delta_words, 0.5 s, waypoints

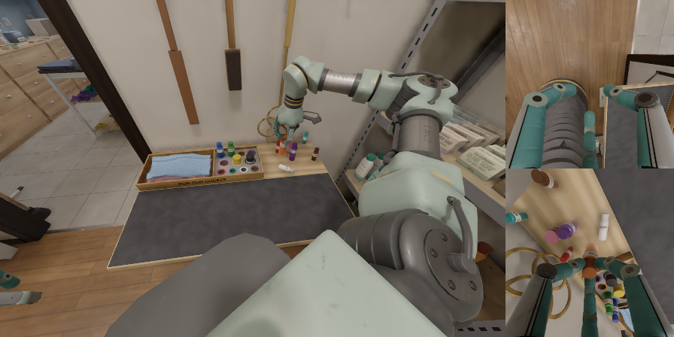R 128 395 548, -1 99 13, -82 6 -57, 16, tips 0 -16 146, 14 8 147, -14 8 146. L -457 401 41, -11 98 14, -58 -18 80, 48, tips 0 32 147, 27 -16 147, -28 -16 147. Base. Head -36 46. Camera 546, 0 72 69, 100 0 0

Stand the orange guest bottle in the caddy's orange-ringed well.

R left 67 away 17 tipnear 1 cw 3 tipleft 1 close 15t500509496i488492493m510493495 L right 0 tipaway 0 open 1t500500500i500500500m501501500 B500500500
